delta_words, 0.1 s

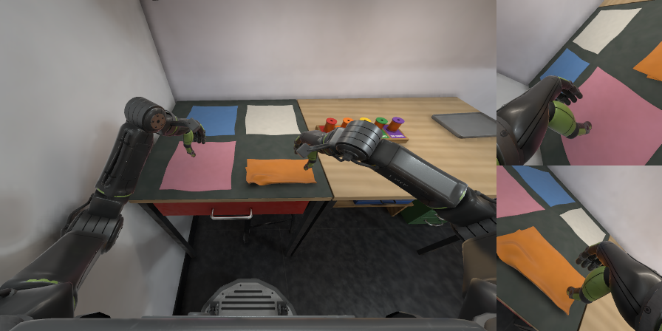R 173 412 389, -3 99 13, -24 -13 96, 50, tips 15 15 125, 21 79 125, 4 80 125, -13 80 122, -27 82 110. L -181 410 446, 5 100 2, -28 3 -96, 50, tips 15 -14 124, 21 -79 125, 4 -80 126, -12 -80 122, -28 -82 110. Base. Head 0 49. Camera 1324, -1 75 66, 100 1 0

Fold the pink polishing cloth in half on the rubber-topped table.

R left 4 up 1 tipaway 0 open 1t499500500i500500500r500500500 L left 5 tipaway 0 open 1t500500500i500500500m500500500r500500500l500500500 B500500502
